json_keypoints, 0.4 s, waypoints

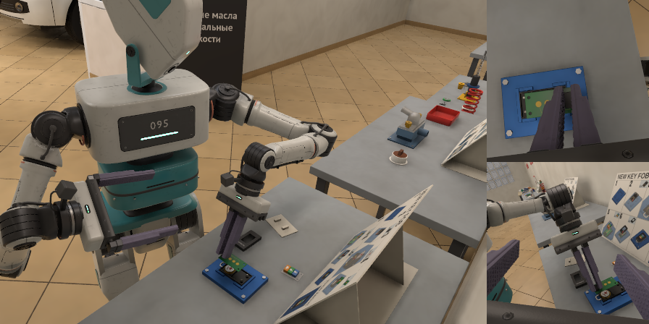R 382 -91 268, -9 98 -17, 90 0 -43, 128. L 392 69 66, 13 -41 -90, -95 -33 1, 10. Base. Camera 1034 -312 788, -72 47 -52, 51 86 7
{"right": {"points": [392.3, -208.5, 288.8, 315.4, -90.9, 300.5, 448.8, -90.4, 236.4]}, "left": {"points": [375.7, 118.0, 174.0, 377.7, 64.3, 65.7, 405.9, 74.0, 65.5]}, "base": [0.0, 0.0, 0.000]}

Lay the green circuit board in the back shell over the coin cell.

{"right": {"points": [392.3, -208.4, 288.7, 315.3, -90.8, 300.5, 448.7, -90.3, 236.4]}, "left": {"points": [376.1, 115.9, 161.7, 380.1, 61.9, 53.7, 406.2, 71.2, 53.6]}}
